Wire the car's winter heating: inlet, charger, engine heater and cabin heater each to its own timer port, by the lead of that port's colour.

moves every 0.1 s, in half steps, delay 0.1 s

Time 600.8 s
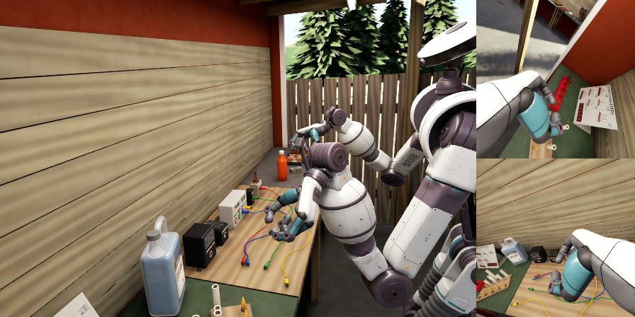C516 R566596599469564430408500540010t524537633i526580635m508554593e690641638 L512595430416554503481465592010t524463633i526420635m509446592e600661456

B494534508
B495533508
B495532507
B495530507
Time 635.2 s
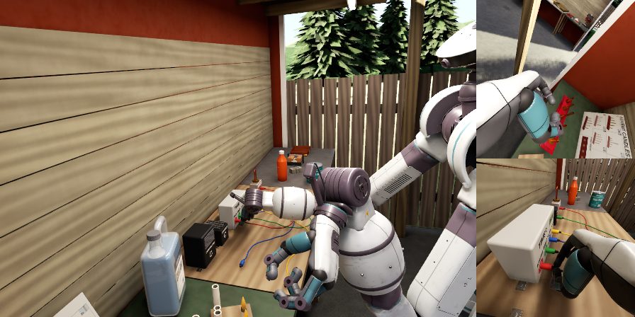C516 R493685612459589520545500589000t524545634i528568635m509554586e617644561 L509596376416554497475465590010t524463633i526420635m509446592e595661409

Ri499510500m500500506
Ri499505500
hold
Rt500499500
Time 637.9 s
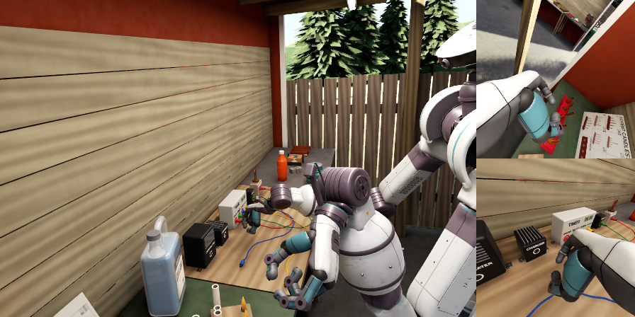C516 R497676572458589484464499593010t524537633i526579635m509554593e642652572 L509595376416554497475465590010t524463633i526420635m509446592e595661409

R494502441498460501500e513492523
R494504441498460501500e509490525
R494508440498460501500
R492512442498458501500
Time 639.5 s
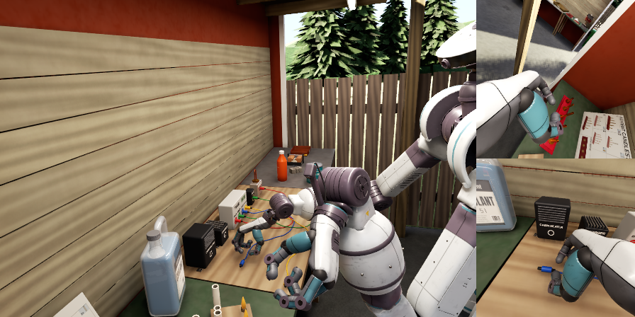C516 R495685541479589460412500547010t524537633i526579635m509554593e642646581 L509595376416554497475465590010t524463633i526420635m509446592e595661409

R494508502
R488520501e491498496
R485530500e488500493
R487530499e491502490
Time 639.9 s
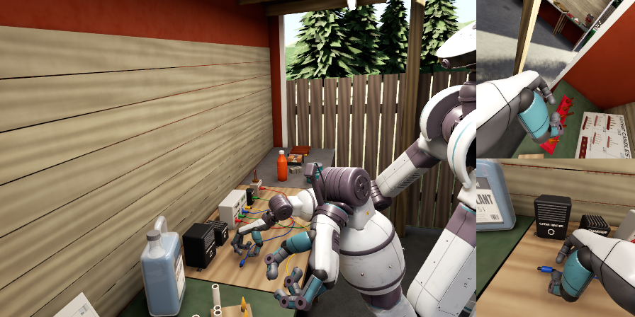C516 R494687541479589460412500547010t524537633i526579635m509554593e641646580 L509595376416554497475465590010t524463633i526420635m509446592e595661409

R494528500e497506488
R498522499e500504492
R500518500500502500500
hold
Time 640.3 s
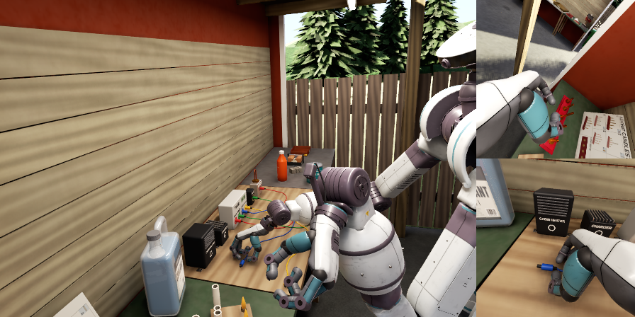C516 R492693541479589460412500547010t524537633i526579635m509554593e640647579 L509595376416554497475465590010t524463633i526420635m509446592e595661409

hold
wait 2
R500504500t500504500i500497500
R500504500500498500500t500505500i501495500
hold
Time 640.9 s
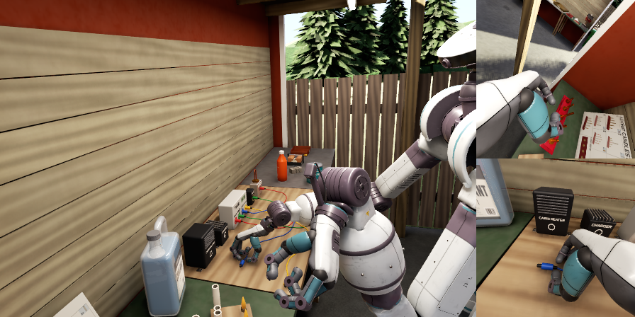C516 R492693540478589460412500547007t525538633i526578635m509554593e640647578 L509595376416554497475465590010t524463633i526420635m509446592e595661409

R499504502i500495501
Ri500496501
Rt499502501i500495500
Rt499503501i501495500
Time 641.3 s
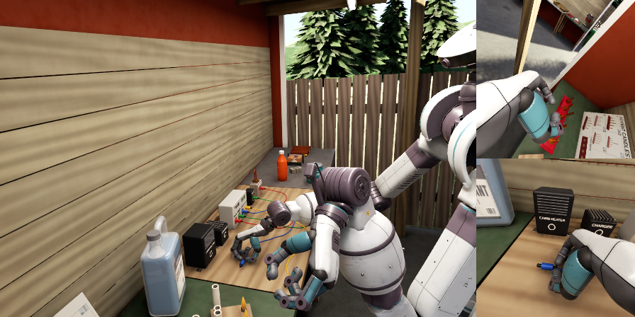C516 R492693541479589460412500547001t525542633i527572636m509554593e640647578 L509595376416554497475465590010t524463633i526420635m509446592e595661409

Rt499504501i501495500
Rt499504500i500495500
Rt499504500i500498500
Rt499500500i500498499
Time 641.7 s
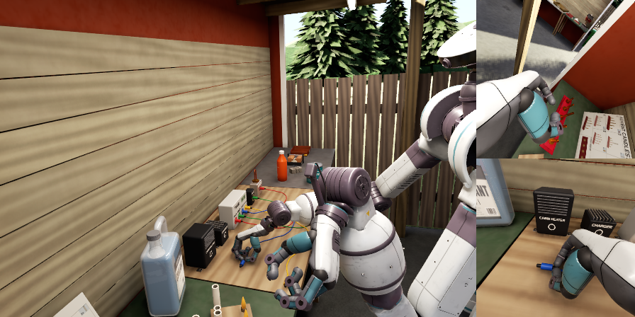C516 R492693541479589460412500547000t525544633i527567636m509554593e640647578 L509595376416554497475465590010t524463633i526420635m509446592e595661409

Rt500503499i501496498m500500499
Rt500505498i501494497m500499496
R498496501500502500500t500506498i501494497
R498480501i501494497m500500496
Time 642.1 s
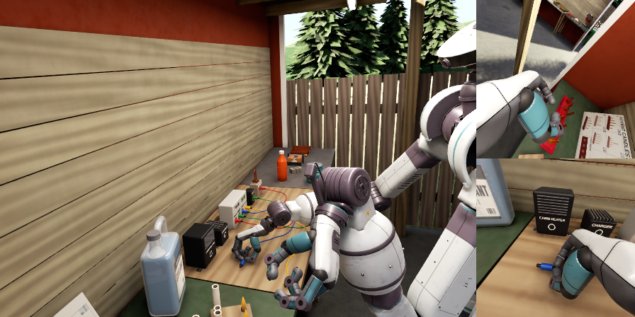C516 R492693541479589460412500547000t525544633i528566636m509554590e640647578 L509595376416554497475465590010t524463633i526420635m509446592e595661409

R498464499496508501500t500505498i501495497m500500496
R500452500494518502500t500504498i501496498m500500496
R501462498492528500500t500503499i501497499m500500496
R499474498490532501500m500501497
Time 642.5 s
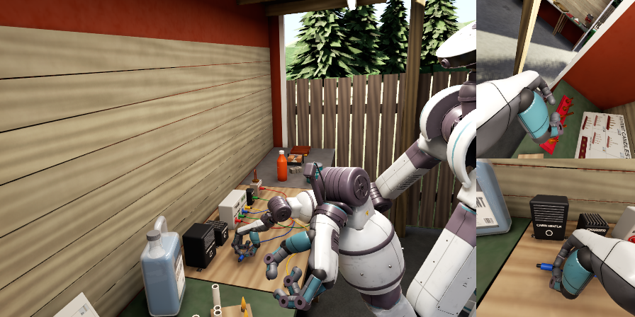C516 R492686541475588459416501554000t524544633i528566636m509554585e640648578 L508595377416554497475465590010t524463633i526420635m509446592e595661409

R498484499488536501500t500504498i500496498m500501498
R498488501488536501500t500505498i500495498m500501498e505526457
R498488501488538501500t500506497i501495497m500501497e502524456
R498488499490538503500i501494497
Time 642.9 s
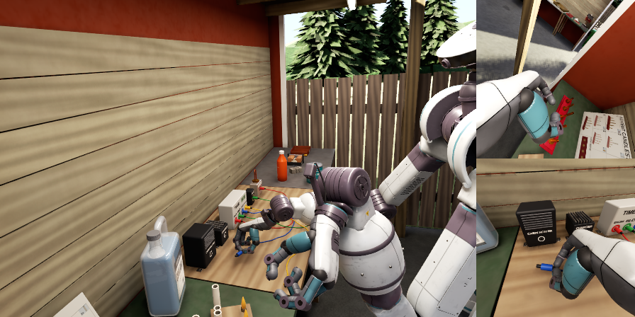C516 R491682541464584459431506572000t524544634i528566636m509555582e642653570 L509595376416554497475465590010t524463633i526420635m509446592e595661409

R497490497490536503500t500507497m500500498
R496492495490536501500t501507497
R495490495488536501500m500500499
R494494493488538501500e485512452
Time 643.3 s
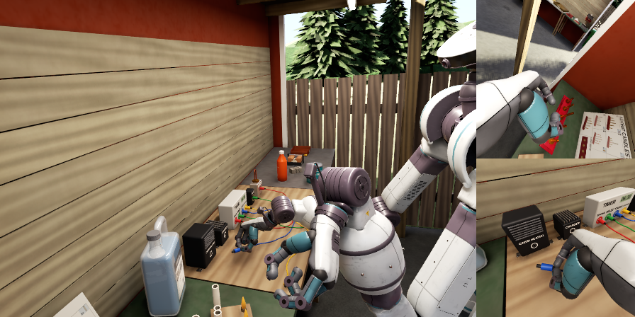C516 R490679541453580463451512586000t524545634i528565636m509555579e641657560 L509595376416554497475465590010t524463633i526420635m509446592e595661409

R492498494488538501500e480502472
R488496495490536501500e472494489
R488498493490536501500e469490492
R486502494488536501500t501506497e467488493
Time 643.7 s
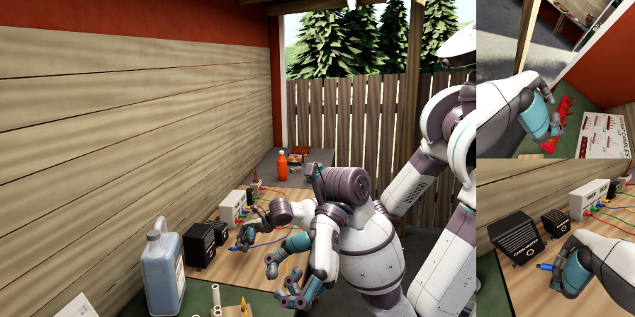C516 R488678540444577469474519595000t524545634i528565636m509556579e637658553 L509595376416554497475465590010t524463633i526420635m509446592e595661409

R484500494488536501500e464486491
R484502494488536501500e460484492
R483504492490536501500e458482491
R483504490490536501500e457484481
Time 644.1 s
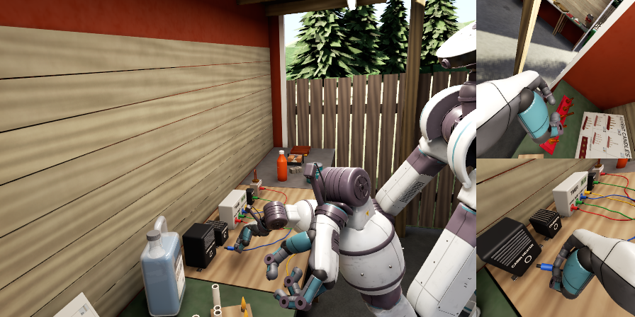C516 R484678539436573478498528596000t524545634i528565636m509556579e631656552 L509596376416554497475465590010t524463633i526420635m509446592e595661409

R479506493490534501500e459488464
R476514494488532501500t501507497e459492451
R470520496490530501500t501505498i501495498e459490449
R465530499492528500500t501506497i501495497e456486452
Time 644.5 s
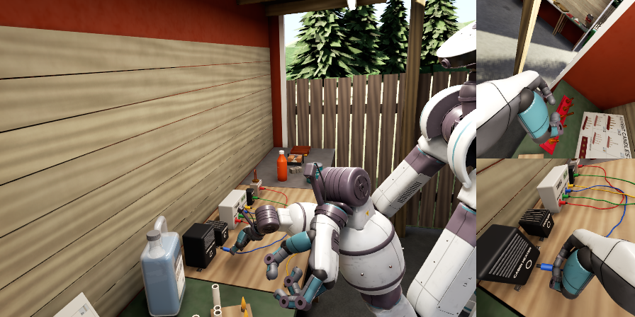C516 R480680538431571487520535591000t524545634i528565636m509556579e623653545 L509595376416554497475465590010t524463633i526420635m509446592e595661409

R466534499494522500500i501494497
R471528502496516501500t501507497
R480518501498508501500
R492510500498504501500
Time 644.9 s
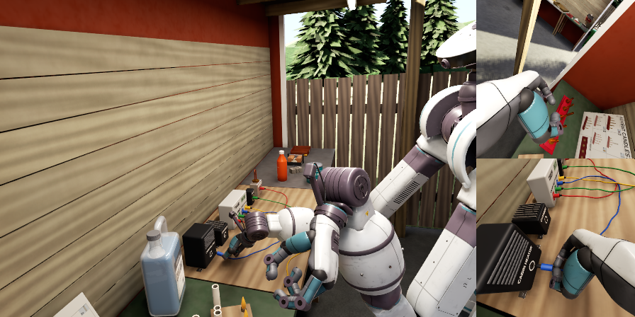C516 R473686539430571494533539586000t524545634i528565636m509556579e615651537 L508595376416554497475465590010t524463633i526420635m509446592e595661409

Rt501505497i501495497
Rt501504498i501497498m500500501
Rm500500503
R498500501t500504498
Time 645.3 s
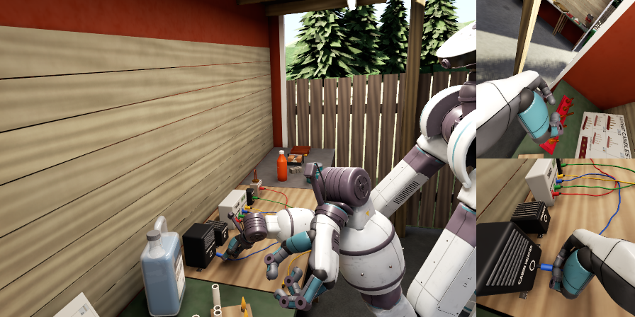C516 R473686539430571494533540585000t524544634i528566636m509555579e614650536 L509595376416554497475465590010t524463633i526420635m509446592e595661409

R490498503m500499503
R485494504502498499500
R485496506
R489504505
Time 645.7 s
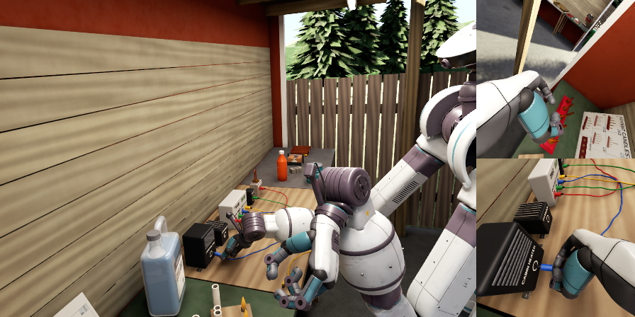C516 R471686539430571494533539586000t524544634i528566636m509554583e612649536 L509595376416554497475465590010t524463633i526420635m509446592e595661409

R495510504
R496506501
R498506501
R498506501
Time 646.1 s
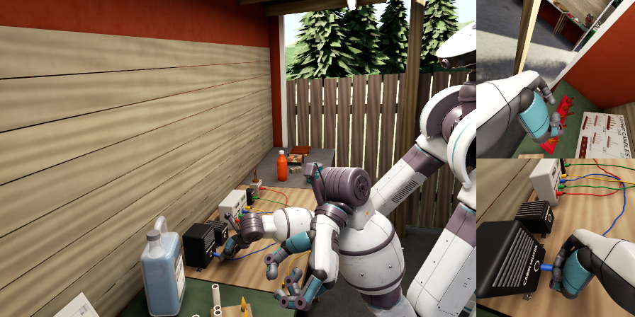C516 R469687540430571494533539586000t524544634i528566636m509554583e611648536 L509595376416554497475465590010t524463633i526420635m509446592e595661409

R499506502499500496500
R497504503498502494500
R496502501495502491500
R498500499495502489500
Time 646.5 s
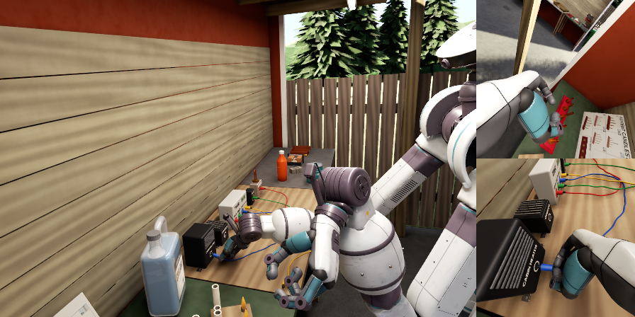C516 R469688540432573494534539586000t524544634i528566636m509554583e610648536 L509595376416554497475465590010t524463633i526420635m509446592e595661409

R498500501494502487500
R498498501496502487500i500496498m500500501e473478501
R496492501495502483500e466468512
R496482499493502481500e458458520
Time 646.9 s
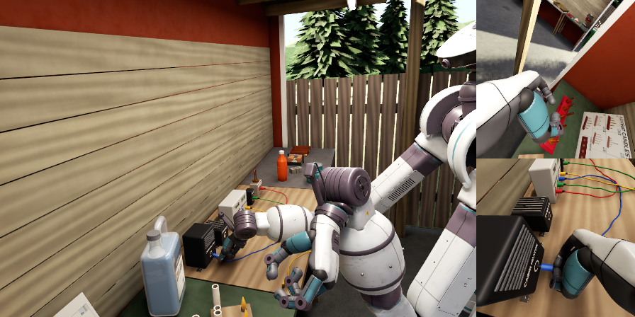C516 R469688540438578493539538584000t524544634i528566636m509554583e606644535 L509595376416554497475465590010t524463633i526420635m509446592e595661409

R494478500492504479500t501505498m500500499e458458512
R494480500493502483500i501495498m500501498e461464501
R494488500497502488500t501506497i501494497m500501497
Rm500501497
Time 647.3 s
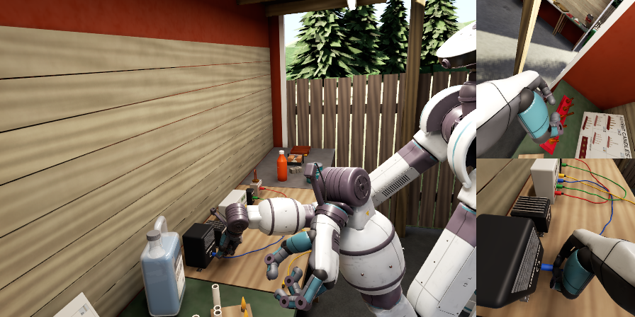C516 R469685540448585490545537581000t523545634i528566636m509555582e599637537 L509595376416554497475465590010t524463633i526420635m509446592e595661409

R498498501499500498500t501507497i501493497
R498502501m500500498
Rt501506497i501494497
R496500501t502508496i502493496
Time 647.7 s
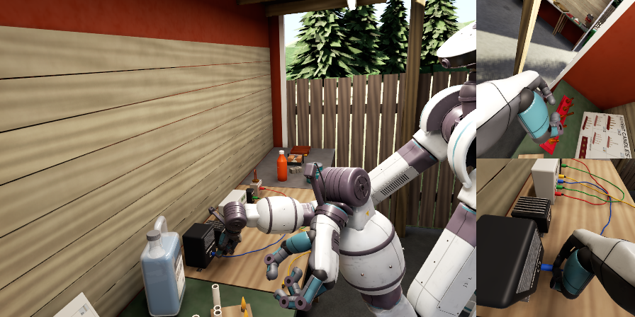C516 R469685540449585490545537581000t523545634i528565636m509556579e597636537 L509595376416554497475465590010t524463633i526420635m509446592e595661409

R492498502t502512494i502489493m500500501e494492510
R488498503t503515492i503486491e489486513
R483498505t503517491i503485490m500501500e485480514
R479498508t504518490i504484490m500500499e484478509
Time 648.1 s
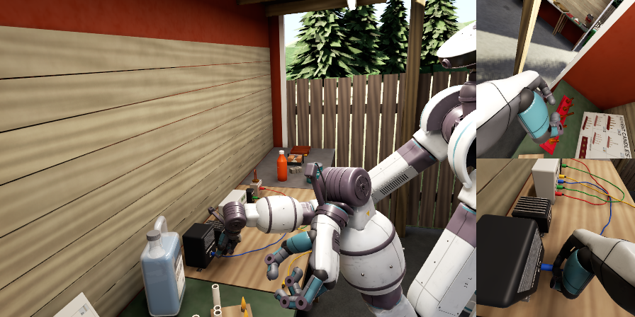C516 R468685540449586490545537581000t523545634i528565635m509556580e596635538 L509595376416554497475465590010t524463633i526420635m509446592e595661409

R476498511e482478503
R479498508t504518490
R481496507
R483498507
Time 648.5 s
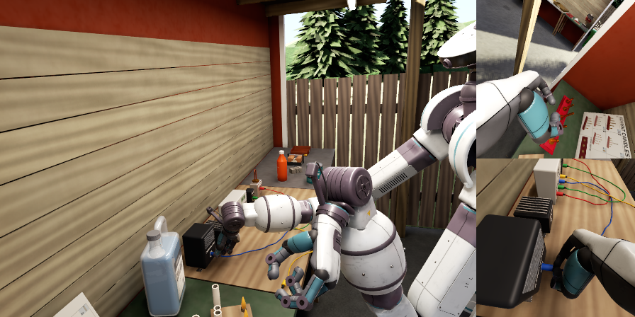C516 R467685540449586490546537581000t523546634i528565635m509556579e595633539 L509595376416554497475465590010t524463633i526420635m509446592e595661409

R489498505
R493498504
hold
hold
